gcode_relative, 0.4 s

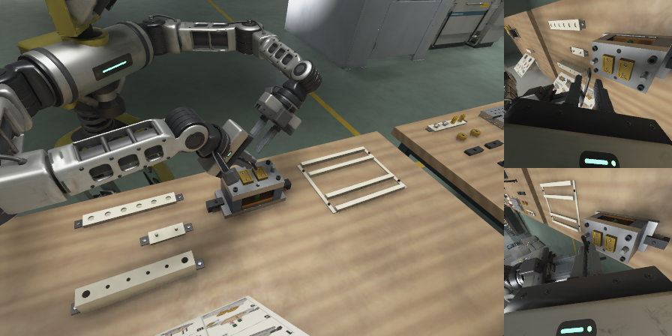R 516 -21 200, 31 63 -71, -32 -64 -70, 6. L 498 44 198, -30 -64 -71, 71 34 -61, 24. Base. Camera 696 -438 627, -27 66 -70, 89 45 8

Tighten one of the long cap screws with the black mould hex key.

T1 G91 G1 X-1.7 Y1.1 Z1.5 A0.1 B-0.7 C1.2 S0.0
T2 G91 G1 X-0.8 Y-1.3 Z-1.5
